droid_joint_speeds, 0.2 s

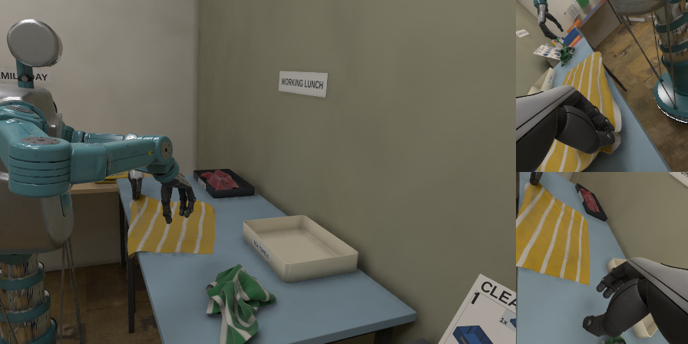R joints 80 81 -79 127 80 -51 8, 413 -272 171, 0 0 -100, 76 65 0, 44, tips 15 17 124, 21 77 125, 4 76 125. L joints 14 63 -18 105 96 -73 -68, 371 321 43, 1 0 -100, -11 99 -1, 0, tips 15 -37 124, 22 -48 125, 8 -48 126. Torso joints 345. Base. Camera 207 -1276 551, 39 89 -24, 92 -38 5

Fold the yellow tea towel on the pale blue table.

[0.00, 0.00, 0.00, 0.00, 0.00, 0.00, 0.00, 0.54, 0.000, 0.000, 0.000, 0.000, 0.000, 0.000, 0.000, 0.000, 0.000, -0.04, -0.01, -0.04, -0.14, 0.00, -0.04, -0.23, 1.00, 0.000, 0.000, 0.000, 0.000, 0.000, 0.000, 0.000, 0.000, 0.000, 0.000, 0.000, 0.000, 0.00]
